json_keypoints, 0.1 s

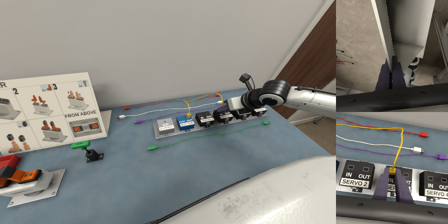R 442 -437 921, 57 -7 -82, -12 -99 1, 15. L 17 617 808, -21 -49 -85, 96 5 -27, 3. Base. Head -20 46. Camera 144 -27 1333, 65 -24 -72, -34 -94 0
{"right": {"points": [373.4, -428.6, 1018.9, 444.2, -420.0, 920.9, 440.1, -454.7, 921.1]}, "left": {"points": [42.8, 675.3, 909.8, 28.2, 617.1, 805.2, 6.3, 616.1, 811.3]}, "base": [0.0, 0.0, 0.000], "head": [-0.351, 0.800]}

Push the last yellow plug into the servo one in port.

{"right": {"points": [374.2, -429.7, 1008.7, 443.3, -428.0, 910.1, 440.9, -447.8, 910.1]}, "left": {"points": [43.8, 674.8, 911.1, 27.8, 616.7, 806.8, 8.2, 615.8, 812.4]}, "head": [-0.349, 0.799]}
